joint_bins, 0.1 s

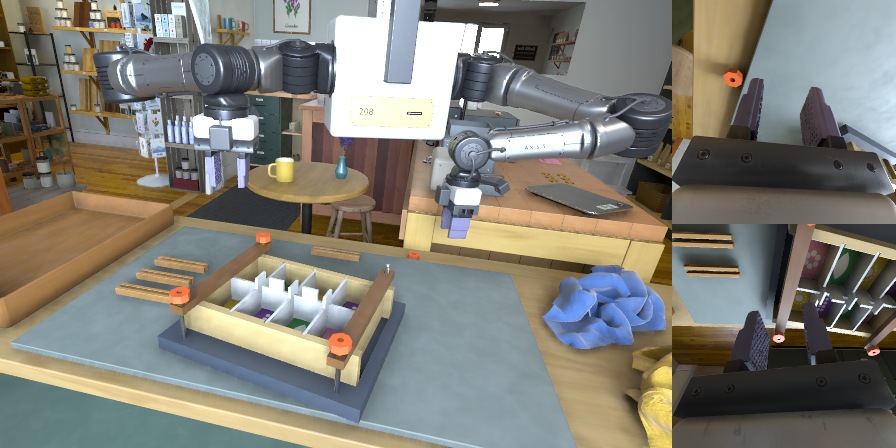R joints 70 74 -67 125 -92 96 57, 400 -359 253, 0 0 -100, 12 99 0, 36. L joints 81 34 -107 134 69 -80 9, 316 104 121, 0 0 -100, 100 -6 0, 39. Torso joints 547. Base. Camera 1071 -270 454, -91 14 -39, 12 99 6

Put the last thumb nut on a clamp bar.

128 128 128 128 128 128 128 99 127 122 122 130 122 130 105 107 128 128 128 128
